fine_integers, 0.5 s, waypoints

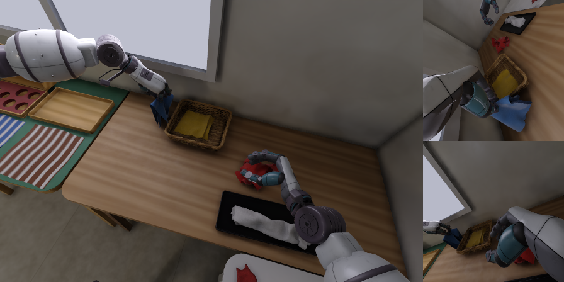R 676 -218 200, 3 86 -52, 100 -3 0, 37, tips 21 29 153, 30 87 154, 6 86 154. L 813 235 164, 34 8 -94, -21 98 1, 0, tips 20 -44 154, 30 -62 154, 6 -60 154. Base. Camera 319 -219 777, 54 22 -81, 46 -88 7
67592,-21756,19962,-16257,-15754,-9160,3714,2148,2926,15279,2987,8711,15411,554,8648,15434,81273,23506,16401,-2949,27656,649,0,1968,-4434,15389,2953,-6179,15447,562,-6044,15370,0,0,0

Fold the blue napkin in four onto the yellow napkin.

67608,-21670,19912,-16251,-15753,-9165,3732,2159,2902,15282,2984,8716,15408,557,8654,15430,81776,20385,14401,-2946,27668,652,0,2262,-6334,14792,2897,-5239,15072,608,-5660,15162,48,17,-1
